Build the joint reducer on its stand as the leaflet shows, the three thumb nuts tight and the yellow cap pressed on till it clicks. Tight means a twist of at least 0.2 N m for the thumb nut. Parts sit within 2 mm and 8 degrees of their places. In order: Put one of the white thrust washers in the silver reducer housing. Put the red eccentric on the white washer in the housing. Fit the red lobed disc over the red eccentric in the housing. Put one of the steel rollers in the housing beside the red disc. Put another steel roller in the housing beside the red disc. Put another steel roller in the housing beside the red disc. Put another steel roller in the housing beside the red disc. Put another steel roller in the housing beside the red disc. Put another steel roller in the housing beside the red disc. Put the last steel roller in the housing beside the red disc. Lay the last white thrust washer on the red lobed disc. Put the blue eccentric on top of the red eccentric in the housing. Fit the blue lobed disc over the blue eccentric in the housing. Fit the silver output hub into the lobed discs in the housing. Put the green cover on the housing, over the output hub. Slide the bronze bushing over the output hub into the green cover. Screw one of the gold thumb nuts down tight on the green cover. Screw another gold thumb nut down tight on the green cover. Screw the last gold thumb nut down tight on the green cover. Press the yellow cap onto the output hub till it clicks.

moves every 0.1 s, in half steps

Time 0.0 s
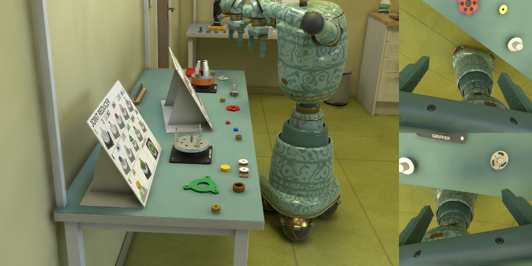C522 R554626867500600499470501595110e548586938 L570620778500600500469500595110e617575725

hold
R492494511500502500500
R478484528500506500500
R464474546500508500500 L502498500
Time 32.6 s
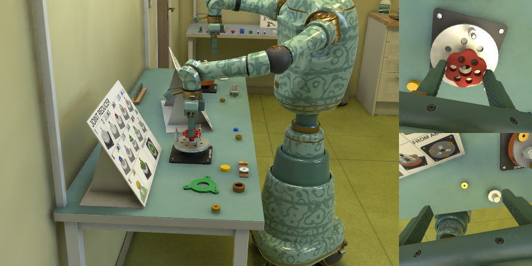C522 R522619796500600500499500600110e553570861 L497660638501600499507500600060e566590629

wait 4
L502500502
hold
L502498500
hold
hold
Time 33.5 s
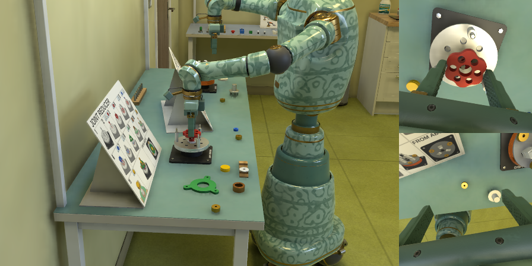C522 R522619796500600500499500600110e553570861 L497660638501600499507500600060e566590629

L502500500
L502504500
L500508498
L500510498
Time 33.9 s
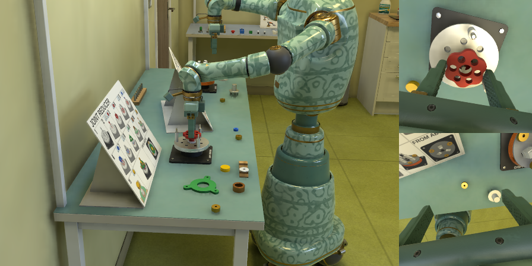C522 R522619796500600500499500600110e553570861 L497662638501600499507500600060e566590629

L500510500500498502500
L500508500
L502506500
L502504500
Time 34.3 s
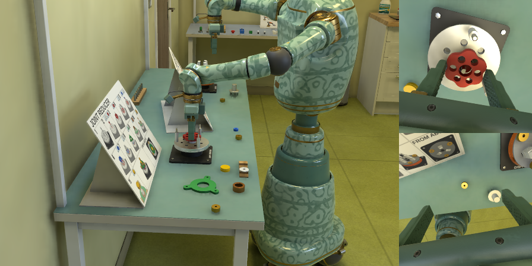C522 R522619796500600500499500600110e553570861 L497663638500600499507501600060e567591629

L502504500
L500506500
L500510500
L502510500
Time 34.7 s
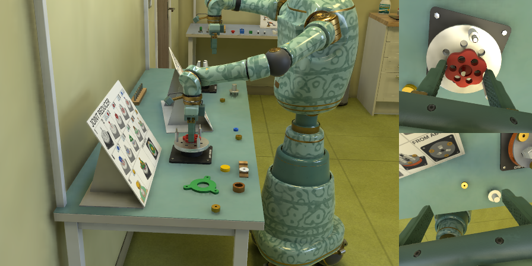C522 R522619796500600500499500600110e553570861 L497665638500600499507501600060e566592630

L502508500
hold
hold
hold
L500500498500500500510
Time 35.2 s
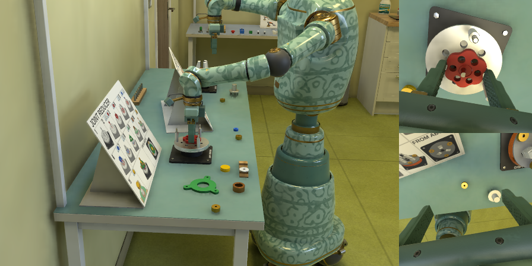C522 R522619796500600500499500600110e553570861 L497666638500600499507501600060e566593630

L500500498500500500506
hold
hold
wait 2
L502474500
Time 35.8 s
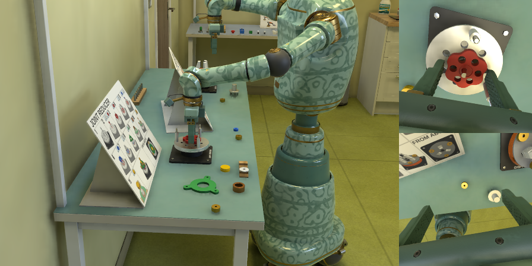C522 R522619796500600500499500600110e553570861 L497666638500600499507501600066e566593630

L502448502
L506434511
L515434526
L531452556
